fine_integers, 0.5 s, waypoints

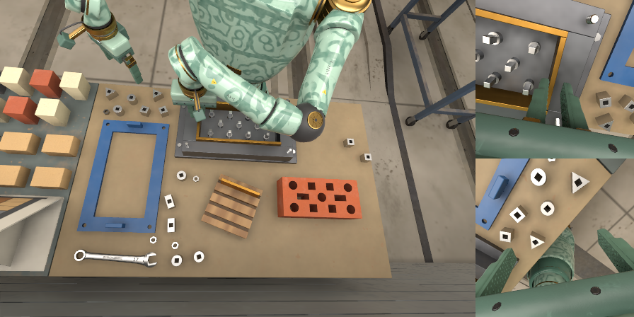R 392 -265 138, 0 0 -100, -29 -96 0, 110. L 416 -21 104, 1 0 -100, 38 -93 0, 17. Base. Camera 699 166 691, -33 -4 -94, -40 91 10
39174,-26460,13832,-31040,4604,-10,11000,41585,-2079,10362,30800,6024,151,1750,0,0,0

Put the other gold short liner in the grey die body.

39171,-26463,13832,-31040,4603,-8,11000,41574,-2088,10492,30809,6027,103,1750,228,66,313
